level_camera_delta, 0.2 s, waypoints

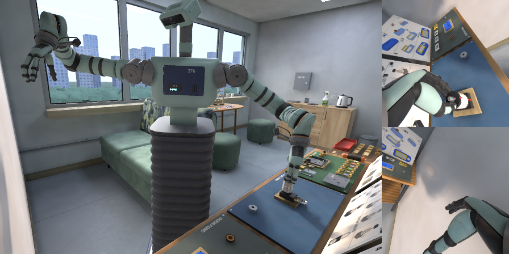R -471 22 645, 0 100 0, -3 0 -100, 81, tips 13 -10 103, 18 89 104, 3 90 105. L 360 330 620, 6 98 18, 36 -19 91, 18, tips 12 -23 104, 20 -55 105, 6 -53 105. Base. Camera 421, 1 25 97, 100 -4 0

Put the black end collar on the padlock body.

R500500500 L500500500500500500504t501504499i500493500m500492499 B500500500
